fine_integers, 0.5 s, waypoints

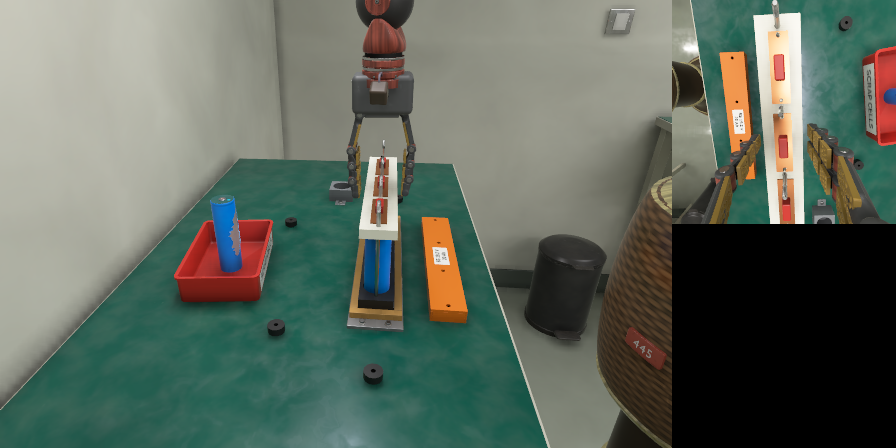R 497 -301 159, -1 0 -100, 94 -33 -1, 68. Base. Camera 725 379 444, -19 -87 -45, -98 22 -1
49692,-30093,15878,-25590,-18071,118,6826,0,0,0

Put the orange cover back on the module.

48588,-29726,23274,-25596,-18071,111,7011,0,4,0
